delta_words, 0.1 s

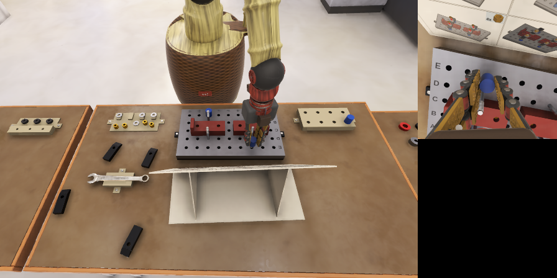R 129 625 447, 0 100 0, -97 0 -24, 24. Base. Camera 709, -3 81 59, 100 4 0

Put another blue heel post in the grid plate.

R right 1 down 3 away 1 tipaway 0 close 5 B500500500
